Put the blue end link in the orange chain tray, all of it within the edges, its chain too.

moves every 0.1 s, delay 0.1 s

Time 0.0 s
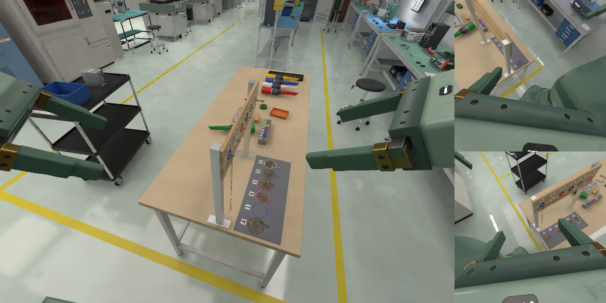C544 R536543304444564552564494577110e627546263 L455546301568568526540495409110e370559266

hold
R500502500 L500501500
R500507500e501505499 L500506500e498504498
R500513500e501511499 L500513500e496508495
R500520500e502517499 L500520500e495512492
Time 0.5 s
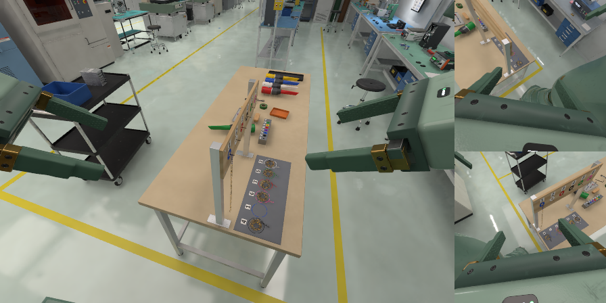C544 R536543304444564552564494577110e627545263 L455546301568568526540495409110e370558266

R500525500e502521498 L499525501e497518492
R500525499e502522498 L499526500e499522496
R500523500e501522500 L500524501e500523500
R500522500e501521501 L501523501499500500500e500521502
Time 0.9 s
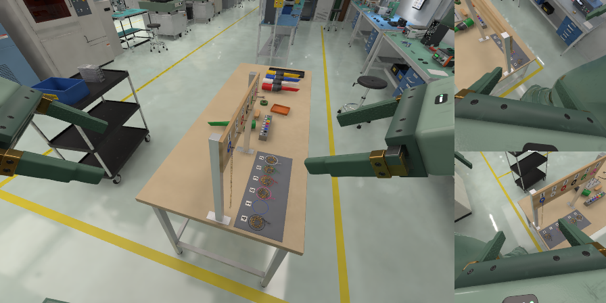C544 R536544303444564552564494577110e628545261 L455548301568568526540495409110e368557262

R500523500e501522501 L500524502e500522502
R500522500e501522501 L500524502e500523502
R500523500e501523502 L500525502499500500500e500524502
R500523500e501523502 L500525502e500523502
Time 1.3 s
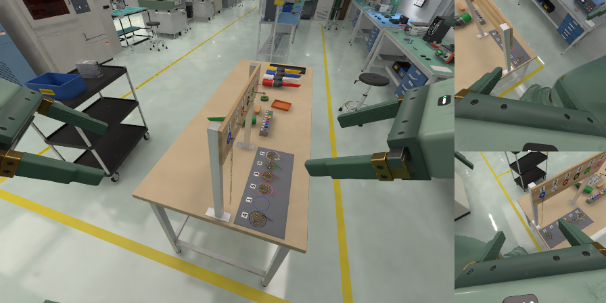C544 R536544302444564552564494576110e628544261 L455548301568569526540494409110e368557262

R500523500e501522502 L501526502499500500500e500524502
R501523501499500500500e501522502 L501526502499500500500e501524503
R501524502e501523502 L500525503e501523503
R500521502499500500500e500522504 L500521503499500501500e500519504
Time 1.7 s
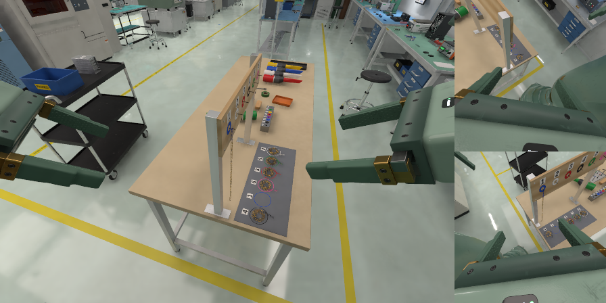C544 R536544301444565551564495577110e628544260 L455549300568569524540492409110e368557261

R500515502e499517505 L500514502e499512504
R500507501e500509503 L500507500e499505503
Le499502500
hold
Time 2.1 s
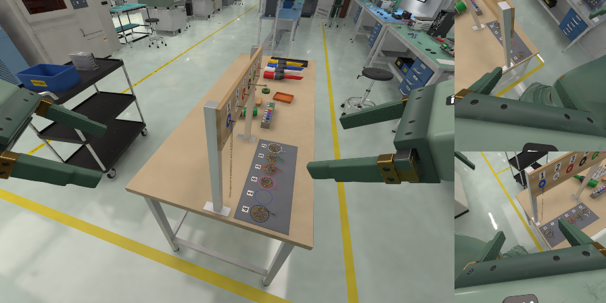C544 R536543300444565551564495577110e628544260 L454548299567570524541492409110e368556261

hold
hold
R499503503499499500496
R497506508499498499486
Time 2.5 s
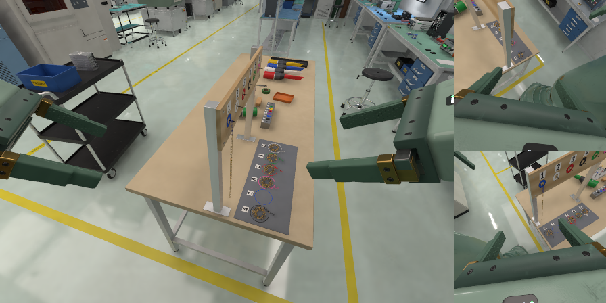C544 R536543300444565551564495577110e628544260 L454548299567570524541492409110e368556261

R493512515498496498500
R489517522497494497483
R486523531496491495500
R484527537496489495483
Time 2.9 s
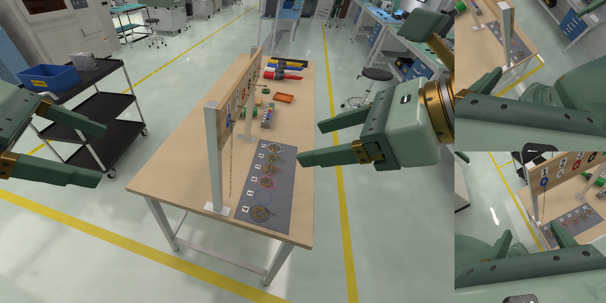C544 R532549308443569544558496581079e625547265 L454548299567570524541492409110e368556261

R482530541496489494500
R481531541496489494485
R481531542496489494500
R482530541496490495489
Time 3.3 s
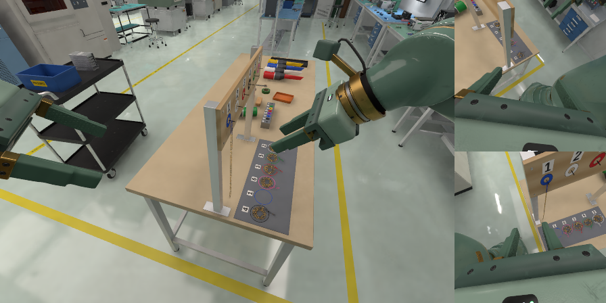C544 R525562325443576530544498590047e616550276 L454548299567570524541492409110e368556261

R482529540496492495500
R482527538497493496496
R482524535
R484520531500498499500
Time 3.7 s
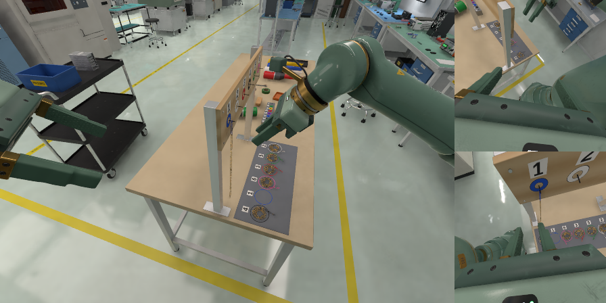C544 R517574341445582518532501595032e602551286 L454548299567570524541492409110e368556261

R487516524
R490511518
R493507512
R496503506
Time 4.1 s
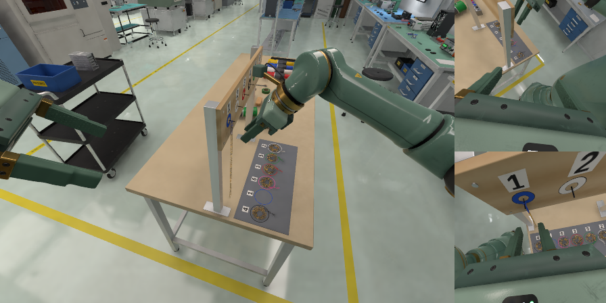C544 R512580350445582517531501595032e593552291 L454548299567570524541492409110e368556261

R499501502
hold
hold
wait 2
R497500501500500500496
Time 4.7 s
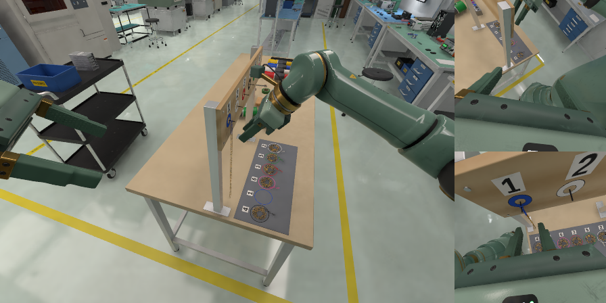C544 R511581351445582518532500595032e591553292 L454548299567570524541492409110e368556261

R493501502501500500491
R488501503
R485501504500501500496
R486500504
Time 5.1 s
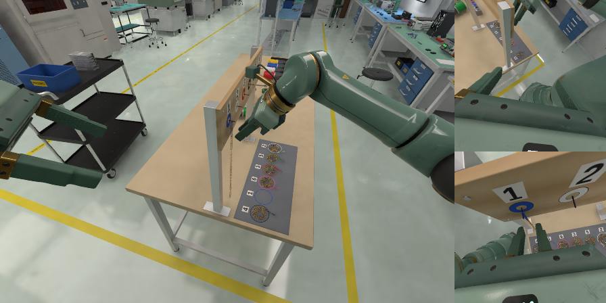C544 R508581353445582518532500595019e589553293 L454548299567570524541492409110e368556261

R489500503
R494500502
R497500501
hold
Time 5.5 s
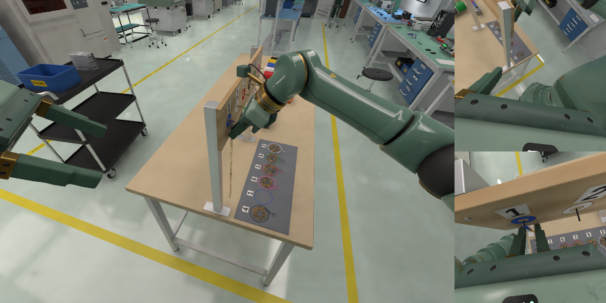C544 R504581354446582518532500595019e585552294 L454548299567570524541492409110e368556261

hold
R500499499501500500481
hold
R500500499500500500500
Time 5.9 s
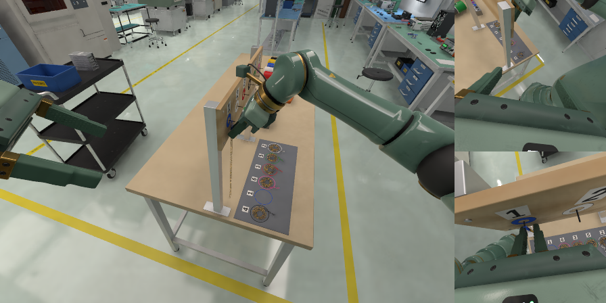C544 R504581354446582519532499595002e585552294 L454548299567570524541492409110e368556261

hold
R500500500
hold
hold
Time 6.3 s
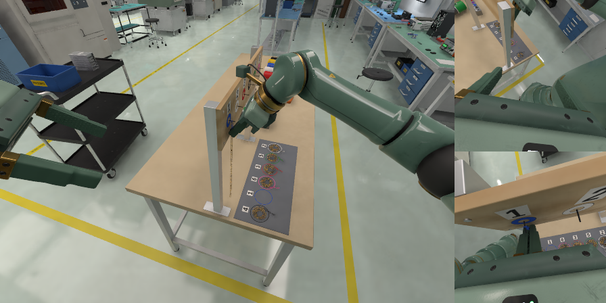C544 R504581354446582519532500595001e585552294 L454548299567570524541492409110e368556261

hold
R502498499
R504497498
R506494497
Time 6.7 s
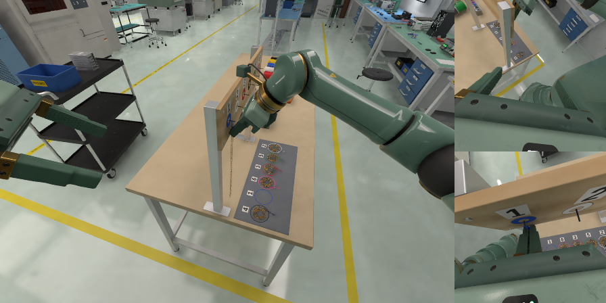C544 R504581354446582519532500595001e585552294 L454548299568570524541492409110e368556261

R509492496
R513491495
R515490494
R518490493
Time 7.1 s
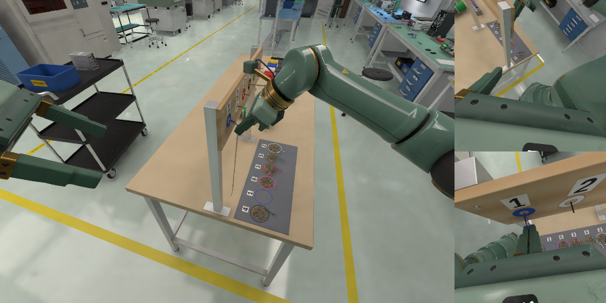C544 R508578352446582519532500595001e588551293 L454548299568570524541492409110e368556261

R520491492499501499500
R521491489499505499500
R521489487499508499500
R520487484498511498500e519497490
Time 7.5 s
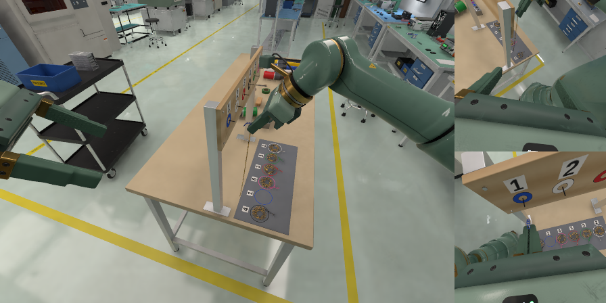C544 R516574348447582521537500593001e596549290 L454548299568570524540492409110e368556261

R519485482498514497500
R518484481498517497500 L500499500
R518484481498517496500
R515486483498515497500
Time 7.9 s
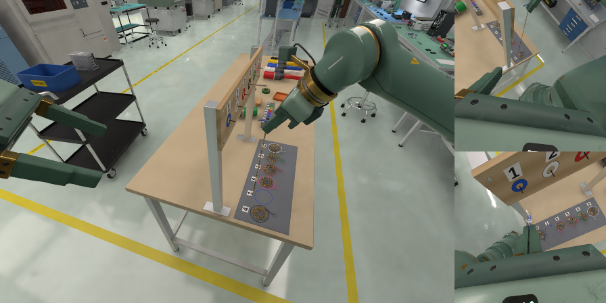C544 R524568341455585530556500583001e604547286 L454548300568570524540492409110e368556261

R512489487498512498500
R508493491498508498500
R505496495499504498500
hold
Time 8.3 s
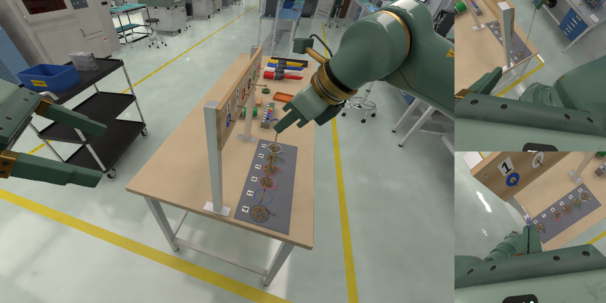C544 R529564336463586534568500574001e608542283 L454548300567570524541492409110e368556261

R501499499
hold
hold
hold
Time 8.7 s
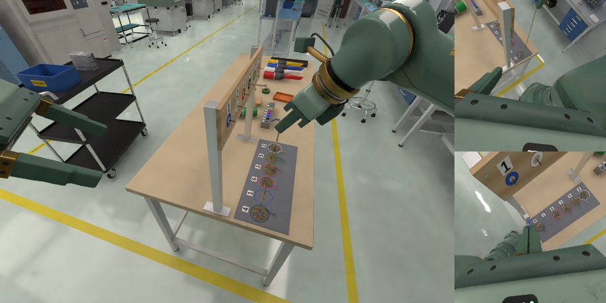C544 R529564336464587534568500573001e608542283 L454548300567570524541492409110e368556261

hold
hold
hold
B500498502
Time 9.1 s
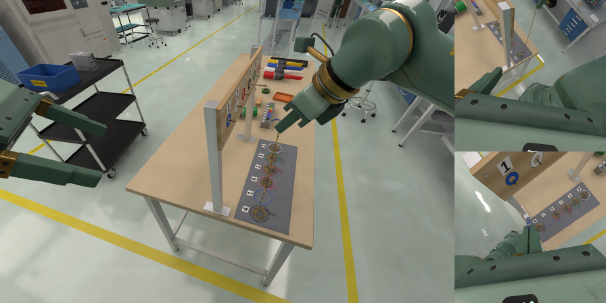C544 R529564336464587534568500573001e608542283 L454548300567570524541492409110e368556261

B499494506
B498490510
B498487514
B498483518
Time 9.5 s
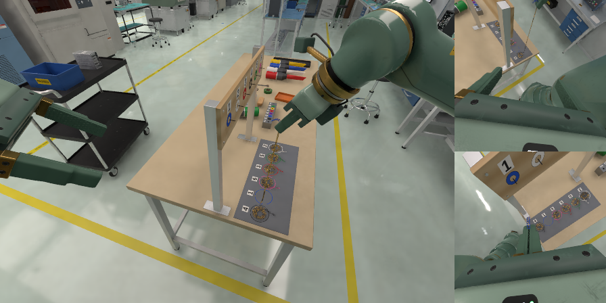C544 R529564336464587534568500573001e608542283 L454548300568570524541492409110e367556262

B497479522
B497475526
B497471530
B496468534
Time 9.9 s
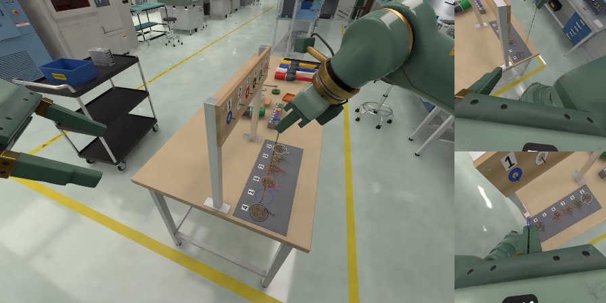C544 R529564336464587534568500573001e608542282 L454548300568570524541492409110e367556263

B496465537
B496462540
B495458543
B495455546
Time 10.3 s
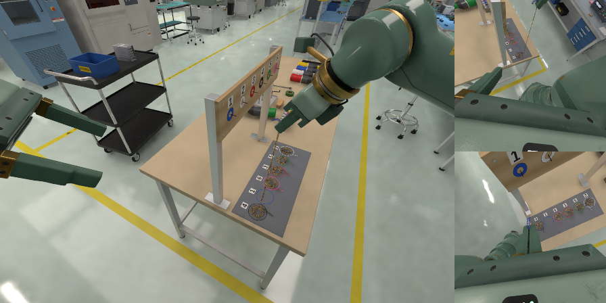C544 R529564336464587534568500573001e607542282 L454548300568570524541492409110e366556264

B495453549
B495451551
B495449553
B495446556
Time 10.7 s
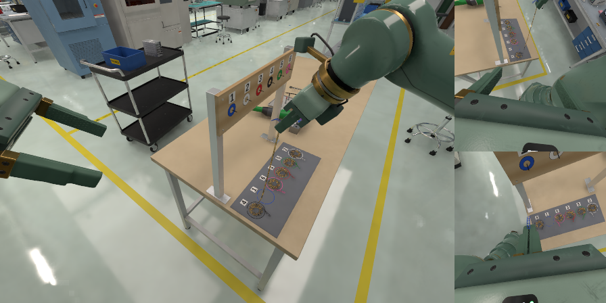C544 R529564336464587534568500573001e607542282 L454548300568570524541492409110e366556264

B494444558
B494443559
B494442560
B495441561
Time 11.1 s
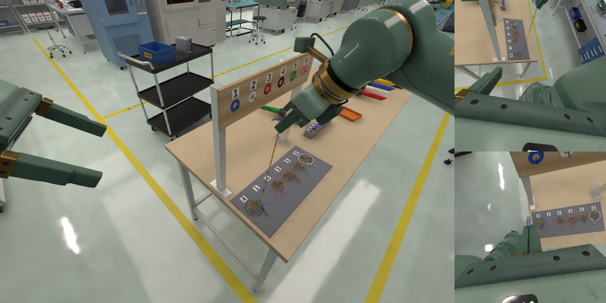C544 R529564336464587534568500573001e606542282 L454548300568570524541492409110e366556265

R500500500 B495441562
B494440563
B494439563
B494439563
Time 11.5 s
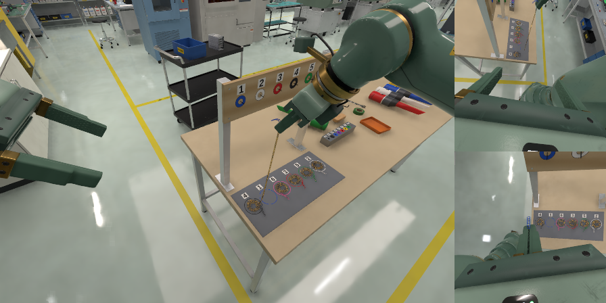C544 R529564336464587534568500573001e606542282 L454548300568570524541492409110e366556265

B494440562
B495441561
B495442561
B495443560
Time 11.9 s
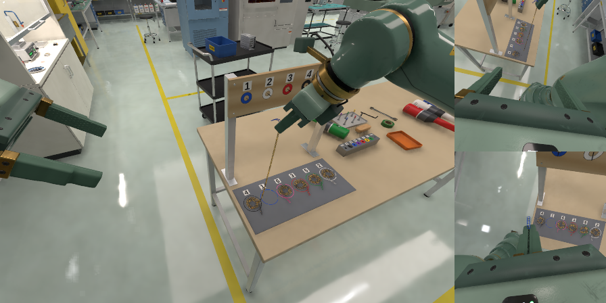C544 R529564336464587534568500573001e606542282 L454548300568570524541492409110e366556265

B494444558
B494445556
B495447555
B495450553
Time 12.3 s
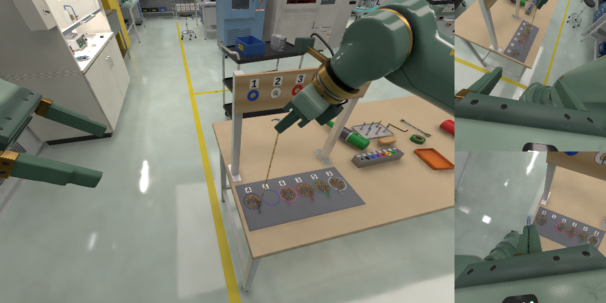C544 R529564336464587534568500573001e606542282 L454548300568570524541492409110e366556265

B495452550
B495455547
B495457544
B495460541
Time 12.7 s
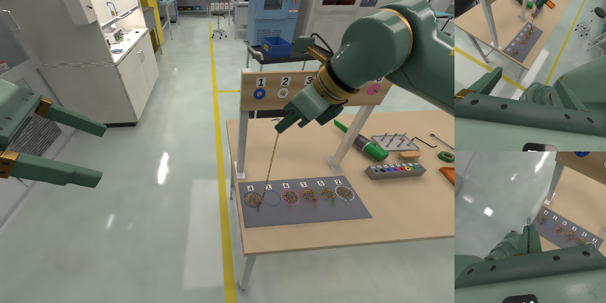C544 R529564336464587534568500574001e607542282 L454548300567570524541492409110e366556264

B496463538
B497467535
B497470532
B496473528
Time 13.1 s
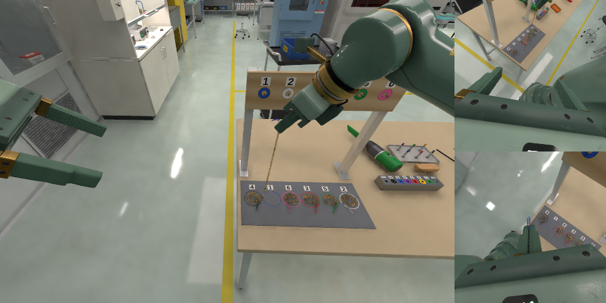C544 R529564336463587534568500574001e607542283 L454548300567570524541492409110e366556263

B497477524
B497481520
B498485516
B499489512
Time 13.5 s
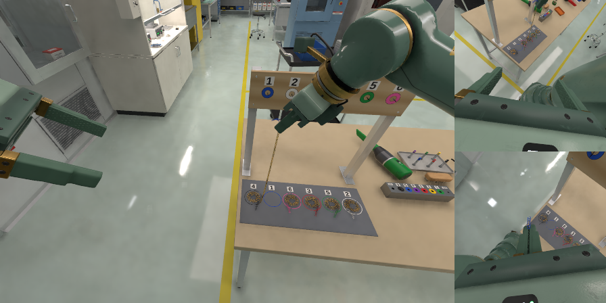C544 R529564336463587534568500574001e607542283 L454548300567570524541492409110e367556262

B499492508
hold
hold
hold
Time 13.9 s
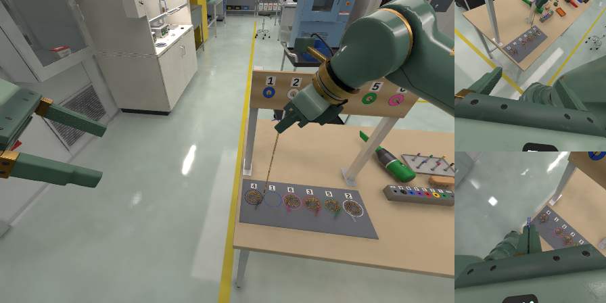C544 R529564336463587534568500574001e608542283 L454548300567570524541492409110e367556261

hold
hold
hold
hold
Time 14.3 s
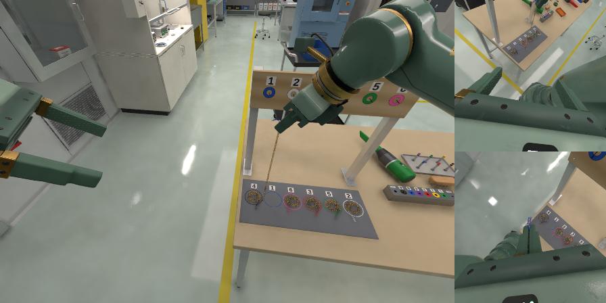C544 R529564336464587534568500573001e608542283 L454548300567570524541492409110e368556261

hold
hold
hold
hold
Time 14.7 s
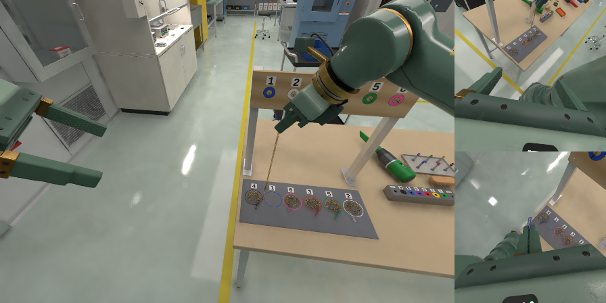C544 R529564336464587534568500573001e608542283 L454548300567570524541492409110e368556261

hold
hold
hold
B500498500
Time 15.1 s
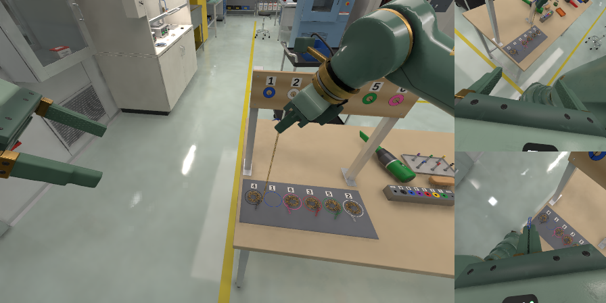C544 R529564336464587534568500573001e608542283 L454548300567570524541492409110e368556261

B500494500
B501489500
B501485500
B501481501
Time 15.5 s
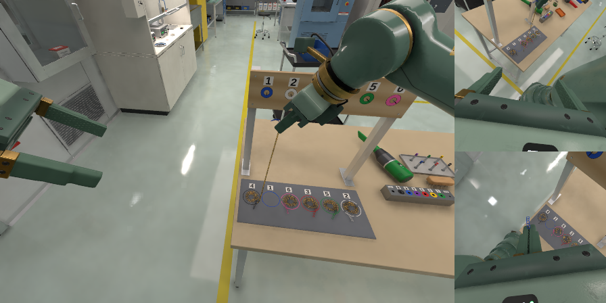C544 R529564336464587534568500573001e608542283 L455548300568570524540492409110e367556261

B501478501
B501474500
B501470500
B502465501
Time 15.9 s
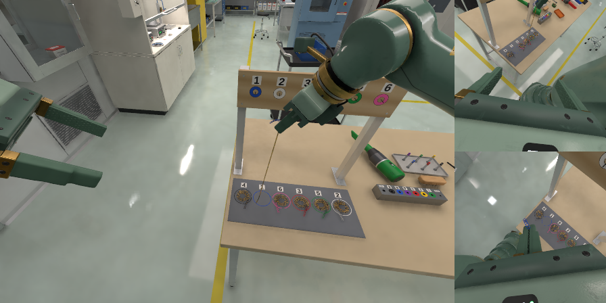C544 R529564336464587534568500573001e607542283 L455548300568570524541492409110e367556261

B502462501
B502459501
B502455501
B503452501
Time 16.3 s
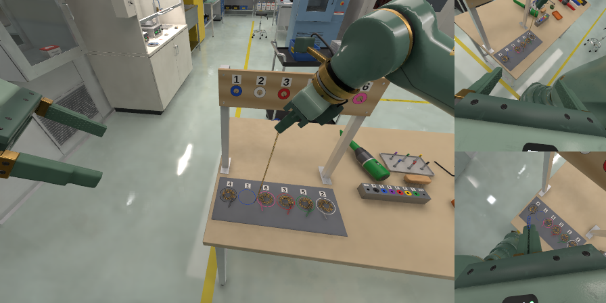C544 R529564336464587534568500573001e606542283 L454548300568570524541492409110e365556261

B503449501
B503447501
B503444501
B503442501
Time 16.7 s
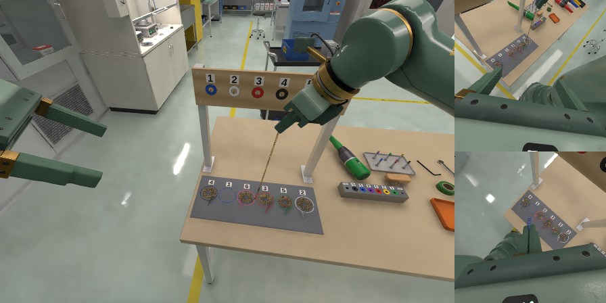C544 R529564336464587534568500573001e605542283 L454548300567570524541492409110e365556261

B503439501
B503438501
B503437501
B503435501
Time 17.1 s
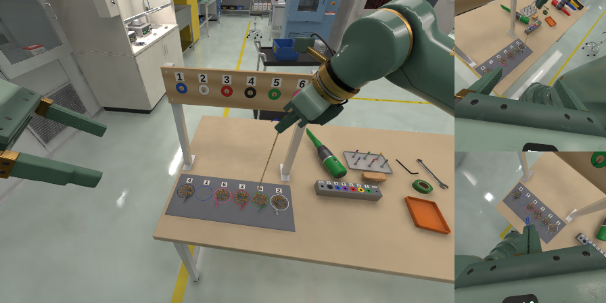C544 R529564336464587534568500573001e605542284 L454548300567570524541492409110e364556261

B503434501
B503433501
B503433501
B504432501
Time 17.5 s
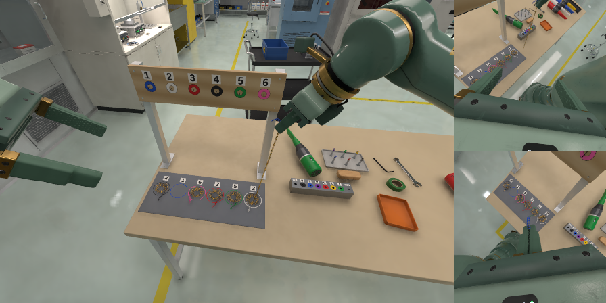C544 R529564336464587534568500573001e604542284 L454548300568570524541492409110e364556262

B504433501
B503433501
B503433501
B504434501
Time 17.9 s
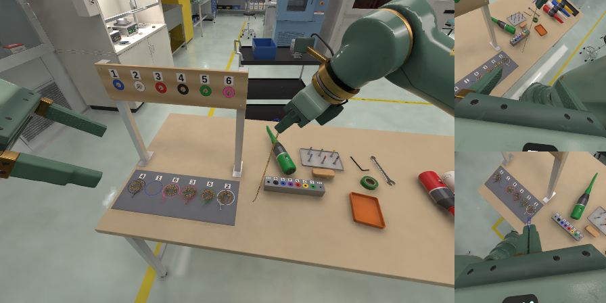C544 R529564336464587534568500573001e605542283 L454548300568570524541492409110e364556261

B504436501
B503437501
B503438502
B503440501
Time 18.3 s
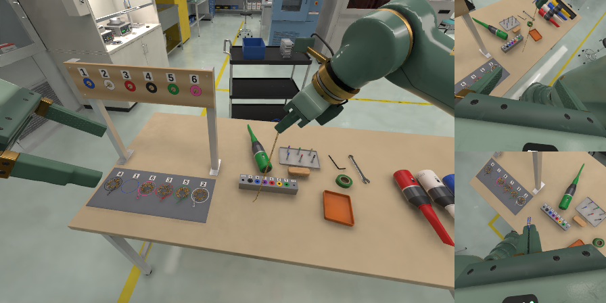C544 R529564336464587534568500574001e605542283 L454548300567570524541492409110e364556261

B503442501
B503445501
B503447501
B502450501
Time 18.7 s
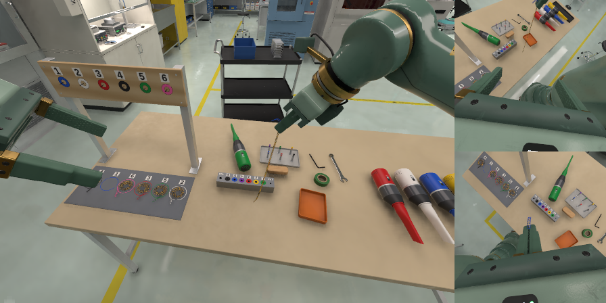C544 R529564336463587534568500574001e605542283 L454548300567570524541492409110e365556261

B502453501
B502456501
B502460501
B502463500
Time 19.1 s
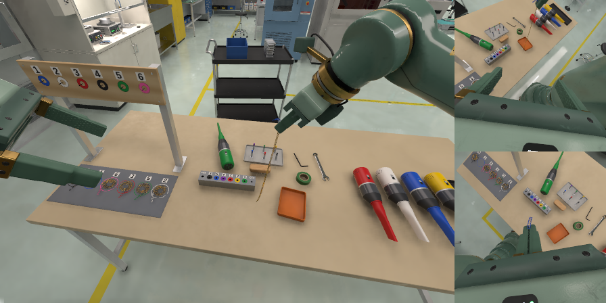C544 R529564336463587534568500574001e606542284 L454548300567570524541492409110e365556261

B502467500
B501470501
B501474501
B501478500
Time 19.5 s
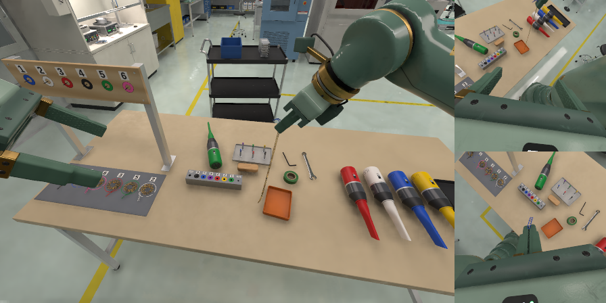C544 R529564336463587534568500574001e606542283 L454548300567570524541492409110e366556261

B501483500
B501487500
B501491500
B500495500
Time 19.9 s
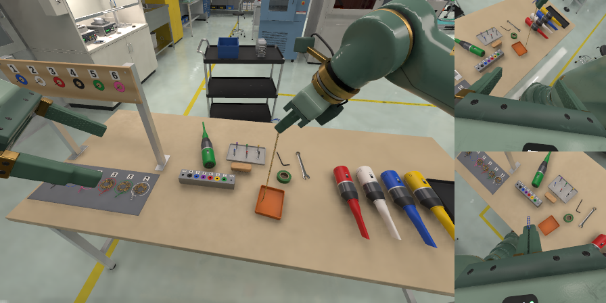C544 R529564336463587534568500574001e607542283 L454548300567570524541492409110e367556261

hold
hold
hold
hold
